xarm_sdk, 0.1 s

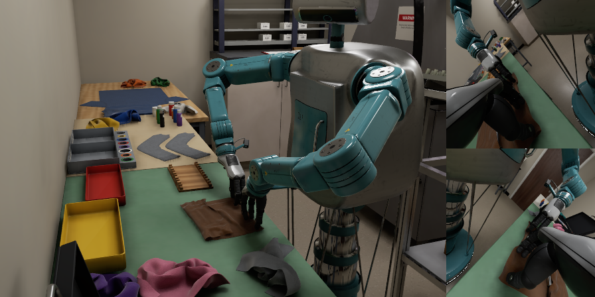R 315 -98 16, 0 3 -100, 1 100 3, 44, tips 14 17 124, 21 76 125, 4 76 125. L 315 60 15, 1 -3 -100, -3 100 -3, 45, tips 14 -16 124, 21 -76 125, 4 -76 125. Base. Camera 712 1114 589, -27 -91 -31, -96 28 0
right.set_servo_cartesian([315.1, -97.9, 15.6, 178.1, 0.1, 179.7])
right.set_gripper_position(392)
right.move_thumb(14.2, 16.8, 124.1)
right.move_index(21.3, 76.2, 125.3)
right.move_middle(3.8, 76.0, 125.3)
left.set_servo_cartesian([315.0, 60.4, 15.4, -178.3, 0.4, -178.2])
left.set_gripper_position(395)
left.move_thumb(13.9, -16.5, 124.1)
left.move_index(21.5, -76.1, 125.5)
left.move_middle(3.8, -76.2, 125.3)
base.move(0.0, 0.0, 0.0)

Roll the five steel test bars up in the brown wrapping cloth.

right.set_servo_cartesian([311.9, -99.5, 10.6, 178.0, 0.1, 179.7])
right.set_gripper_position(388)
right.move_thumb(14.8, 17.1, 124.3)
right.move_index(21.3, 75.7, 125.2)
right.move_middle(3.9, 76.1, 125.2)
left.set_servo_cartesian([311.0, 61.4, 10.4, -178.0, 0.2, -178.1])
left.set_gripper_position(388)
left.move_thumb(15.1, -18.1, 124.3)
left.move_index(21.4, -75.7, 125.4)
left.move_middle(3.8, -75.8, 125.2)
base.move(0.1, -0.1, 0.0)
